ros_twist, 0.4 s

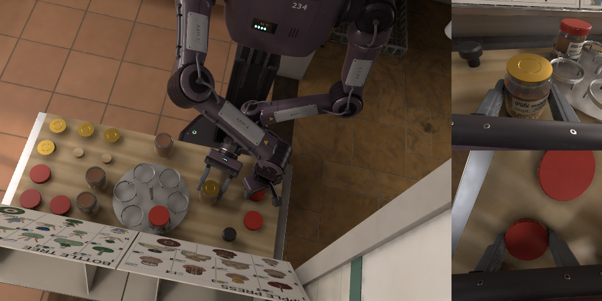R 420 68 906, 0 0 -100, 57 -82 0, 58. L 461 -76 928, 91 -25 -34, -27 -96 0, 57. Base. Camera 953 -112 2227, -44 4 -90, -17 98 13

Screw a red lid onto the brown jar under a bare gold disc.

right_twist: {linear: {x: 0.045, y: 0.000, z: 0.062}, angular: {x: 0.00, y: 0.00, z: 1.24}}
right_gripper: {position: 0.045}
left_twist: {linear: {x: 0.000, y: 0.000, z: 0.000}, angular: {x: 0.00, y: 0.00, z: 0.00}}
left_gripper: {position: 0.044}
cmd_vel: {linear: {x: 0.000, y: 0.000}, angular: {z: 0.000}}
